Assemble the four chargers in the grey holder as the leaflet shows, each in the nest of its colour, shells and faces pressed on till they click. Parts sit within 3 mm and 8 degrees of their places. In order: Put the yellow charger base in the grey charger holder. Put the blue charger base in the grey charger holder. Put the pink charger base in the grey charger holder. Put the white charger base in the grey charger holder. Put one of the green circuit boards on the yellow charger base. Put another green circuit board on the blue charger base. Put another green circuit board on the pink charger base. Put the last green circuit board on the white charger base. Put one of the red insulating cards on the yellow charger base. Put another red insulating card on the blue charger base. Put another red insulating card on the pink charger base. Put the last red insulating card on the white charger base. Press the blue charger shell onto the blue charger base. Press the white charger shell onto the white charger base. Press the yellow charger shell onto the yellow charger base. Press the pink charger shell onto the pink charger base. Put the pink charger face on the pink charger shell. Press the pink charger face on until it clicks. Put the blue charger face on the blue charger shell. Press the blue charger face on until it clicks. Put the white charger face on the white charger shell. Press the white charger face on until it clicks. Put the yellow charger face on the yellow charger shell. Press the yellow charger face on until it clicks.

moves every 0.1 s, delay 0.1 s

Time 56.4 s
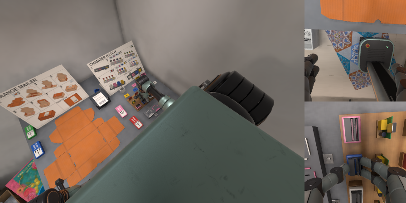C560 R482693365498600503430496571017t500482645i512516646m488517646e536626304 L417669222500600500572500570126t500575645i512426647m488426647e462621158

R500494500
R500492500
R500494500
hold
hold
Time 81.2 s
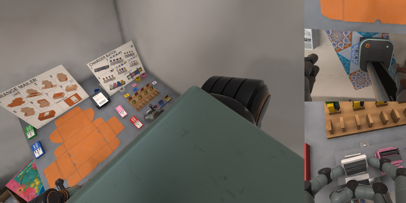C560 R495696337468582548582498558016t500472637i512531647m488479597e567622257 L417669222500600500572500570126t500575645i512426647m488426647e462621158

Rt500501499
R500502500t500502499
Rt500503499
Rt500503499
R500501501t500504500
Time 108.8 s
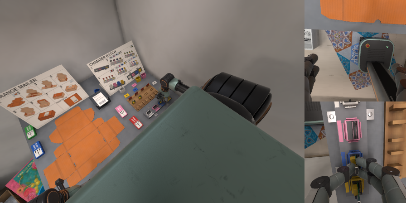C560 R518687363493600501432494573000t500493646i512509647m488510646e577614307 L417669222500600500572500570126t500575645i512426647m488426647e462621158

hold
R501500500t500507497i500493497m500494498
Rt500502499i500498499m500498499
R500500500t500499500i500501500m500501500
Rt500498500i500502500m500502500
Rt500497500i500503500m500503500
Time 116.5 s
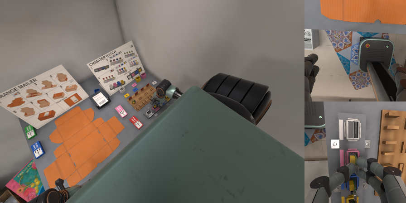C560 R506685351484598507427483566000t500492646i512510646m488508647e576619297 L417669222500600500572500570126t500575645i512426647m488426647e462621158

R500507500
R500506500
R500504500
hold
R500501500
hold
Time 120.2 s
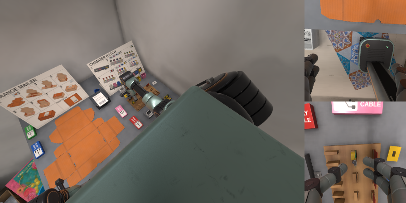C560 R461685364500600500430500571027t500477646i512522647m488522647e515622306 L417669222500600500572500570126t500575645i512426647m488426647e462621158

R500519499i500495500m500494499
R501520499t500506500i500495500m500494500
R501516499t500505500i500495500m500495500
Rt500505500i500495500m500495500
Rt500505500i500495500m500495500
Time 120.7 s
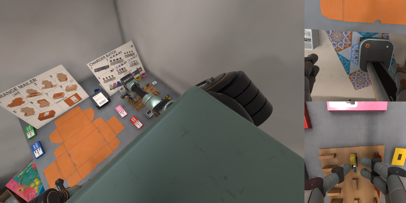C560 R461692363500600500431500572015t500484646i512516647m488516647e515621307 L417669222500600500572500570126t500575645i512426647m488426647e462621158

R500501500t500505500i500495500m500495500
Rt500505500i500495500m500495500
Rt500505500i500495500m500495500
Rt500501500i500495500m500497500
Rt500502499i500498499m500498499
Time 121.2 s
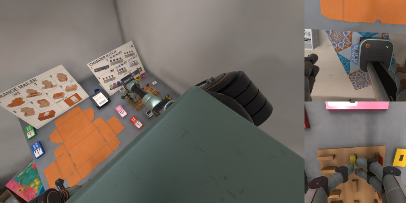C560 R461693364500600500431500572002t500490646i512510647m488510647e515621307 L417669222500600500572500570126t500575645i512426647m488426647e462621158

R501501499t500506497i500497498m500496498
Rt500510495i500495497m500494497
R501499499i500494497
R500495500m500493497
R500489500
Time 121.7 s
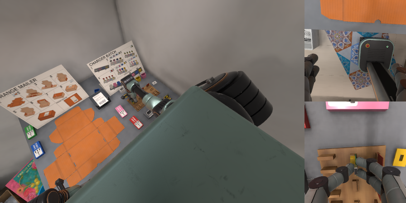C560 R461692363500600500431500572000t500491645i512509646m488509647e515621307 L417669222500600500572500570126t500575645i512426647m488426647e462621158

R500482500
R502478498
R507478495
R514481490
R525489481
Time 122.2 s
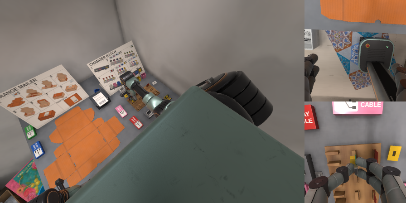C560 R462683363500600500431500572000t500491645i512509646m488509647e517622305 L417669222500600500572500570126t500575645i512426647m488426647e462621158

R536497473
R544501467
R543501467
R542502468
R540503470
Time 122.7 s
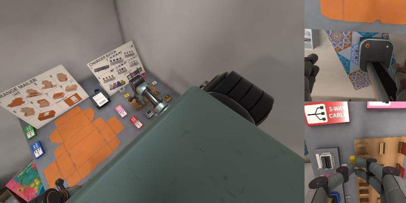C560 R479680350500600501431499572000t500492645i512509646m488509647e535629293 L417669222500600500572500570126t500575645i512426647m488426647e462621158

R531508477
R520512484
R509510493
R503505498
hold
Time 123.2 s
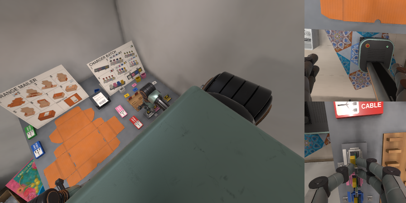C560 R493683339500600500431500572000t500492645i512509646m488509647e550629284 L417669222500600500572500570126t500575645i512426647m488426647e462621158

R500501500
hold
R501503499502500502500
R502505498505500503500
R502506498504500503500
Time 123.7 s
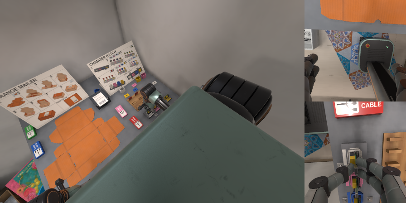C560 R493684339498600502431497572000t500492645i512509646m488509647e551629284 L417669222500600500572500570126t500575645i512426647m488426647e462621158

R501506499
R500507500
R500508500
R500507500
R501506500
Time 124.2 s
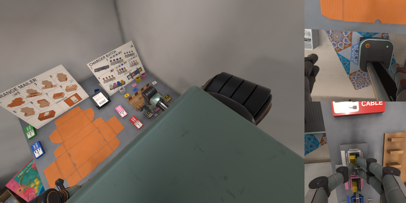C560 R493687339496600505431494572000t500492645i512509646m488509647e552629281 L417669222500600500572500570126t500575645i512426647m488426647e462621158

R500500499
hold
hold
hold
hold
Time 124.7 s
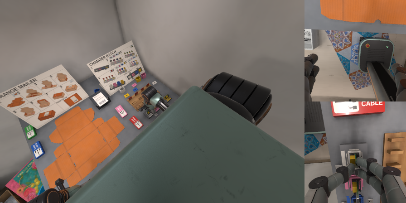C560 R493687339497600504431494572000t500492645i512509646m488509647e552629281 L417669222500600500572500570126t500575645i512426647m488426647e462621158

hold
R501499500
R500496500
R500493500
R500492500
R501495500
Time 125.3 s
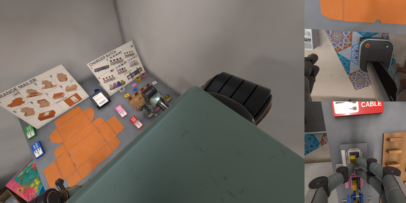C560 R493685339496600504431494572000t500492645i512509646m488509647e552629282 L417669222500600500572500570126t500575645i512426647m488426647e462621158

R501498500501499501500
hold
hold
hold
R500502500
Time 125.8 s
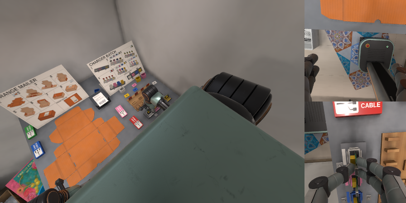C560 R494683339496600505430493571000t500492645i512509646m488509647e553629282 L417669222500600500572500570126t500575645i512426647m488426647e462621158

R500504500500501499500
R500505499
R500506499
R500507499
R500507500
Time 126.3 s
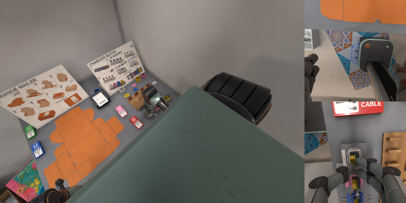C560 R494685339497600505431494572000t500492645i512509646m488509647e553629281 L417669222500600500572500570126t500575645i512426647m488426647e462621158

R501507500
R501507500t500507498i500493498m500492497
hold
R500500499
hold
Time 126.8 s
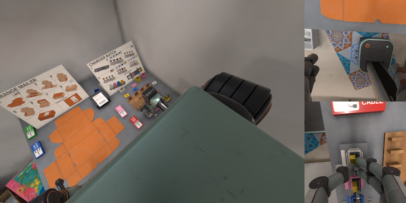C560 R494687339496600506431494572000t500492645i512509646m488509647e552629281 L417669222500600500572500570126t500575645i512426647m488426647e462621158

hold
hold
hold
hold
R500499500
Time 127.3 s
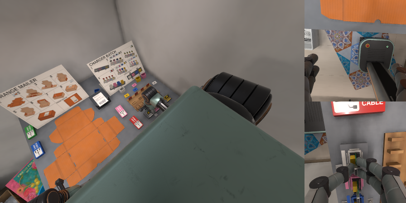C560 R494687339497600505431494572000t500491646i512509647m488509647e552629281 L417669222500600500572500570126t500575645i512426647m488426647e462621158

R500497500
R500494500
R500492500
R500494500499500499500
R500498501
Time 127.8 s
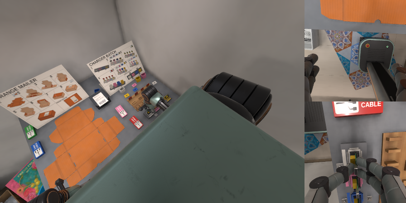C560 R493684339497600505431494572000t500491646i512509647m488509647e553629281 L417669222500600500572500570126t500575645i512426647m488426647e462621158

R500501500499500499500
R501501500
hold
hold
R500501500
R499503500500499500500
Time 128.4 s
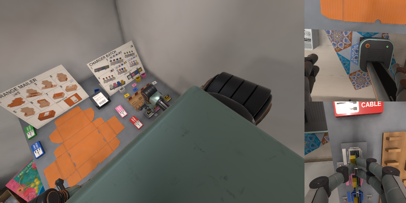C560 R494684339498600504431496572000t500491646i512509647m488509647e552629282 L417669222500600500572500570126t500575645i512426647m488426647e462621158

R499505500500499499500
R500507500
R500507500
R500507500
R500507500
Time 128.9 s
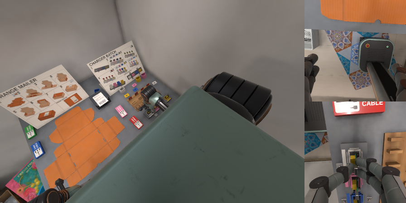C560 R493686339499600504430496571000t500491646i512509647m488509647e551629282 L417669222500600500572500570126t500575645i512426647m488426647e462621158

R500507500
hold
hold
hold
hold
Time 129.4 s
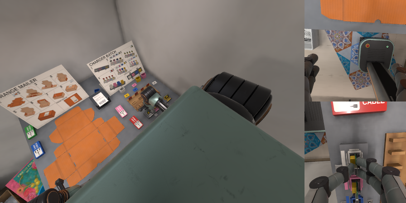C560 R493688339499600504430496571000t500491646i512509647m488509647e551629282 L417669222500600500572500570126t500575645i512426647m488426647e462621158

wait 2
R500501500
hold
Rt500505498i500495498m500495498
R501501500t500501500i500499500m500499500
R501500500t500499500i500501500m500501500
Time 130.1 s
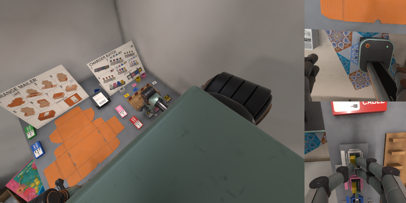C560 R493688339499600504430496571001t500491646i512509647m488509647e550630282 L417669222500600500572500570126t500575645i512426647m488426647e462621158

Rt500498500i500502500m500502500
Rt500496500i500504500m500503500
Rt500494500i500505500m500505500
R500498500t500487500i500513500m500513500
R500492500t500480499i500519499m500520499
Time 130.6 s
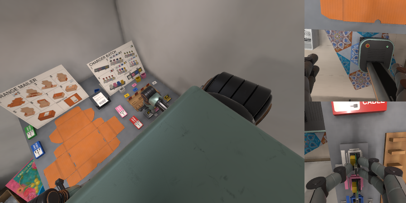C560 R493687339499600504430496571011t500486646i512514647m488513647e551629282 L417669222500600500572500570126t500575645i512426647m488426647e462621158

R500485500
R500479500m500511500
R500477500499500500500t500496500
R500482500497500499500
R500489500496500499500
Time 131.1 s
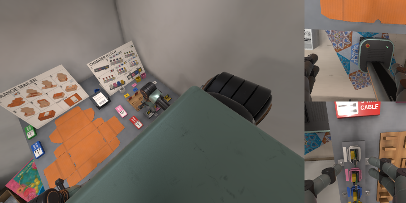C560 R493678339499600503430497571047t500467645i512532646m488532647e551629283 L417669222500600500572500570126t500575645i512426647m488426647e462621158

R500495500497500499500
hold
hold
hold
B506500500
